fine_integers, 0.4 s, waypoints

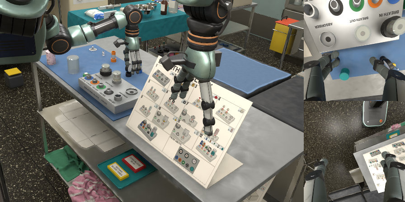R 410 -385 364, 0 0 -100, 0 100 0, 126, tips 0 -75 146, 12 74 147, -12 74 147. L 500 349 128, 0 0 -100, -12 99 0, 74, tips 0 46 146, 12 -45 147, -12 -45 147. Base. Camera 99 -913 736, 32 80 -51, 94 -34 6
41020,-38488,36379,-4,-31386,-1,12610,0,-7489,14558,1152,7365,14673,-1151,7365,14673,49952,34934,12769,1846,-31346,-13,7387,0,4627,14577,1152,-4464,14674,-1151,-4477,14669,0,0,0

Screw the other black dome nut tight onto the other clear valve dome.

40958,-38458,36418,2,-31390,-12,12610,0,-7487,14560,1151,7360,14675,-1152,7360,14675,56103,28611,9889,13062,-28582,-36,7402,0,4640,14576,1151,-4532,14662,-1152,-4510,14670,-1,-2,-2
